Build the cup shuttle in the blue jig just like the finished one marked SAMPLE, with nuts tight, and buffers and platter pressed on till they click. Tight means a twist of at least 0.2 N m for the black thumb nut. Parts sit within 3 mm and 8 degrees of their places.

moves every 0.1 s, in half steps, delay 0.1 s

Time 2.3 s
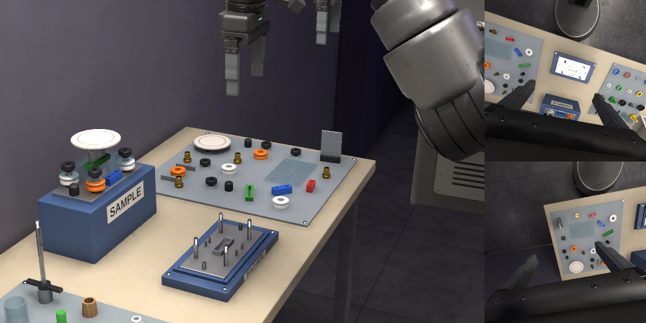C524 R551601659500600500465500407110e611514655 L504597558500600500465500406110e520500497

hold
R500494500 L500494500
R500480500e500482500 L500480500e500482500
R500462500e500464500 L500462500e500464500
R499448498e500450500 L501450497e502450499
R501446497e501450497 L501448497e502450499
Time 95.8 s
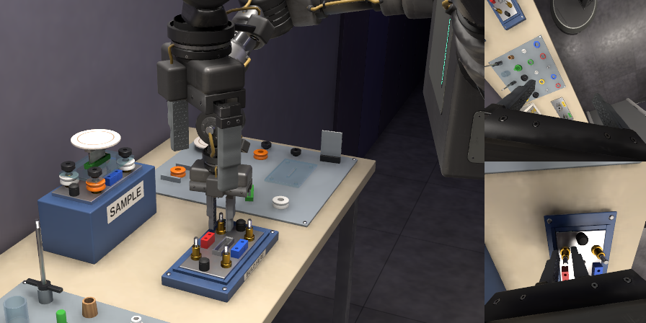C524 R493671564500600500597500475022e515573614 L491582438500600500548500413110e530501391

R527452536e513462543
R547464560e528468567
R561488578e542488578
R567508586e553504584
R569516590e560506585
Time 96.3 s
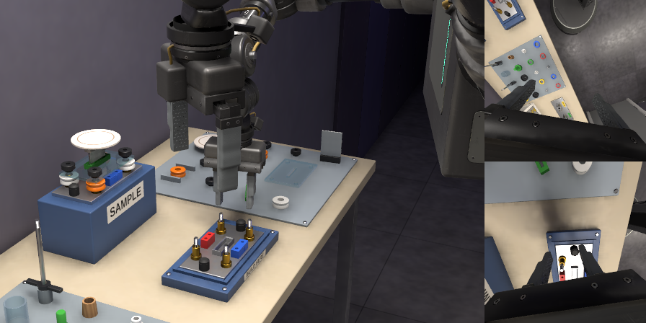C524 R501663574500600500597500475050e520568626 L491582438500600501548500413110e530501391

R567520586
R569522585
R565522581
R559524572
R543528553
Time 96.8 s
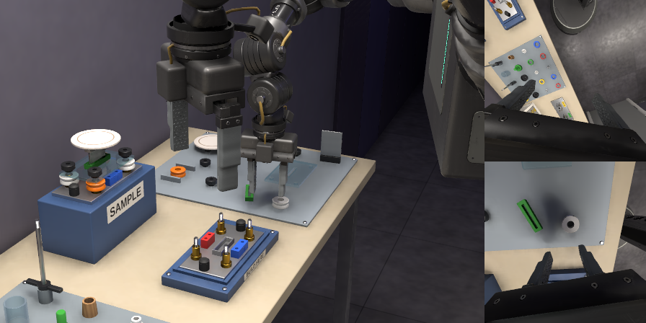C524 R518668596500600500597500475050e536570646 L491582438500600500549500413110e530501391

R526528532
R509520511
hold
R497502499
R500500500
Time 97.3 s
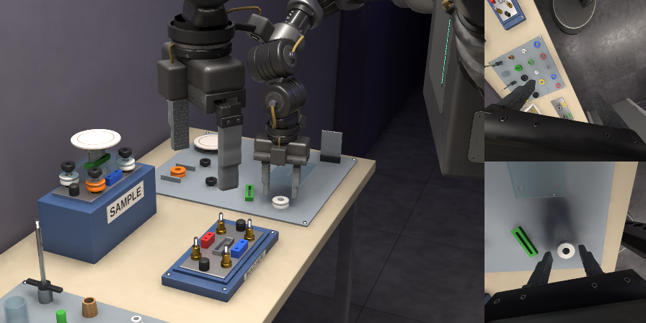C524 R524673603500600500597500475050e544573652 L491582438500600500549500413110e530501391

hold
hold
hold
R500508500
R501516497
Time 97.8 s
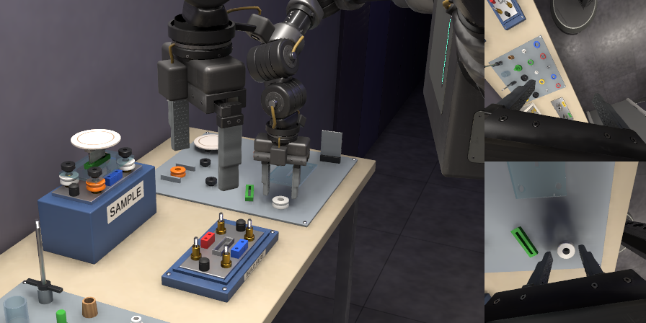C524 R524674604500600500597500475050e544573652 L491582439500600500548500413110e530501391

R503522497
R502522499
R500518500e495506494
R500512500
hold
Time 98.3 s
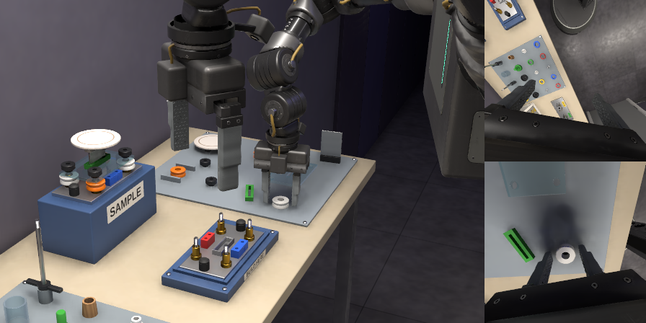C524 R524678603500600500597500475050e543576651 L491582439500600500548500413110e530501391

hold
hold
R500500500500500500474
hold
hold
hold
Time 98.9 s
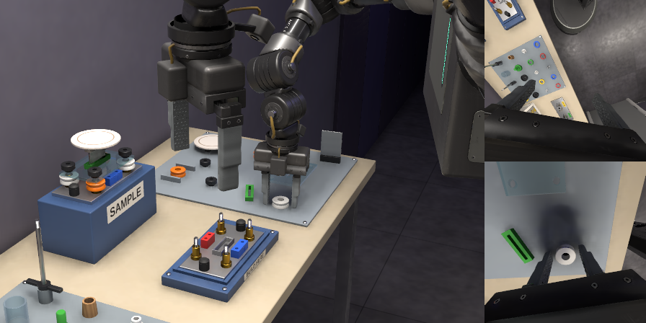C524 R524679603500600500597500475039e544576651 L491582438500600500548500413110e530501391

hold
hold
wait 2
R500484500
R498466496
R487444480
